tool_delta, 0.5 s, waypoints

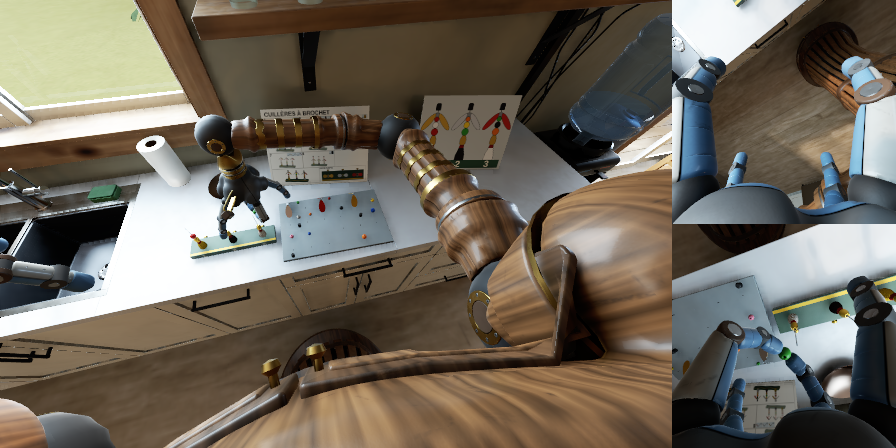R -250 586 417, 1 100 -1, -67 1 74, 14, tips 0 -16 162, 116 0 177, 0 17 162, -115 0 177. L -410 266 40, 0 100 0, 90 0 44, 195, tips 0 110 179, 110 0 179, 0 -110 179, -110 0 179. Base. Camera 750, 0 84 54, 100 0 0

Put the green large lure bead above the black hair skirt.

R599567495499501500486t500503498i500500500m500495497r500500500 L500500500500500500500r500500500 B500500500
